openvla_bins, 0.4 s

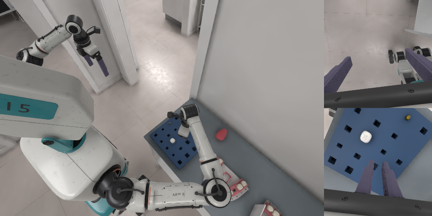R 127 150 882, 5 52 85, 42 -79 45, 19. L -361 -224 905, 5 51 86, 78 51 -35, 128. Base. Camera 1786, -5 -51 -86

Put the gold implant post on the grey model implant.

82 82 160 130 154 171 38 128 128 128 128 128 128 255 128 128 128
